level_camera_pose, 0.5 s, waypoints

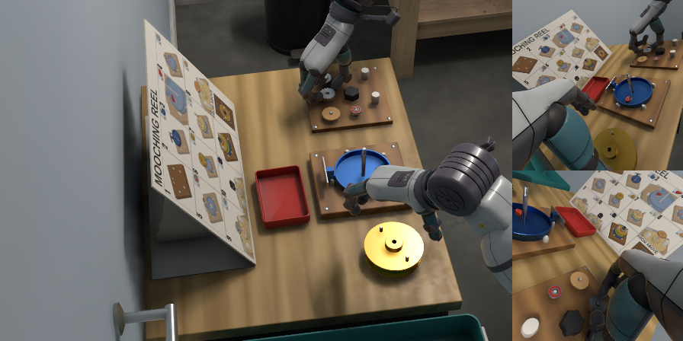R 65 1287 1294, 3 100 -4, -81 0 -59, 15, tips 24 32 133, 26 81 136, 9 54 92. L 166 1197 895, 6 99 10, 85 0 -52, 119, tips 21 14 152, 30 -129 154, 6 -130 154. Camera 1311, -5 76 65, 100 6 0
R516822574503600496419500441015t500500500i500500500m500500500 L541799474506599510585500448119t500500500i500500500m500500500

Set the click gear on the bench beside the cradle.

R516822574503600496419500442011t500503499i500499499m500500499
